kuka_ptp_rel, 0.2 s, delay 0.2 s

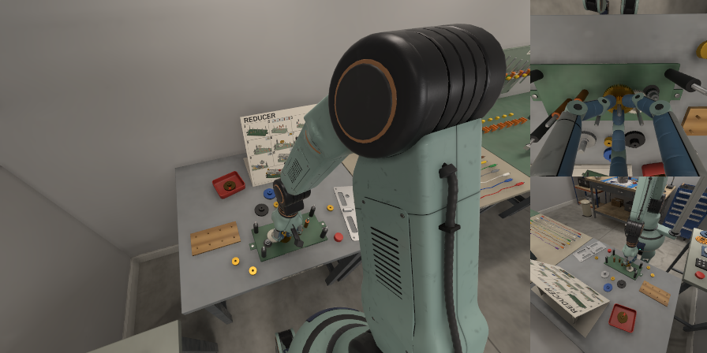R joints -13 25 133 -3 18 -52, 343 79 55, 0 0 -100, 38 93 0, 11, tips 0 -13 146, 12 7 146, -11 6 146. Torso joints 316. Base. Camera 46 197 715, 64 -11 -76, -17 -99 0

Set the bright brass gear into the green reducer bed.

PTP_REL {A1 -0.01, A2 0.06, A3 -0.08, A4 -0.01, A5 0.05, A6 0.02}
GRIP(15.6)
SET_thumb({thumb_x 0.0, thumb_y -6.6, thumb_z 1.1})
SET_index({index_x 7.2, index_y 4.3, index_z 2.1})
SET_middle({middle_x -6.5, middle_y 4.2, middle_z 2.2})
